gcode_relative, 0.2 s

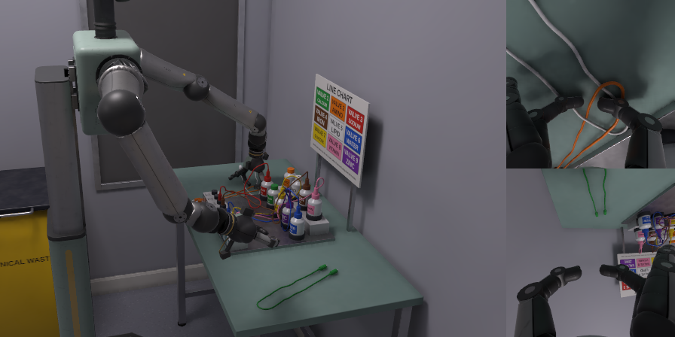R 422 -505 227, 86 20 -47, -23 97 -1, 24, tips 0 -22 129, 23 99 132, 0 20 131, -23 102 129. L 632 280 3, -5 6 -100, 55 -83 -8, 18, tips 0 19 128, 23 -102 129, 0 -17 131, -23 -103 129. Base. Camera -69 -1764 993, 30 87 -39, 95 -31 3

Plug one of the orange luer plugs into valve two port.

T1 G91 G1 X0.0 Y0.0 Z0.0 A0.0 B0.0 C0.0 S23.8
T2 G91 G1 X-1.2 Y-0.6 Z2.9 A-0.1 B0.0 C-5.4 S18.1
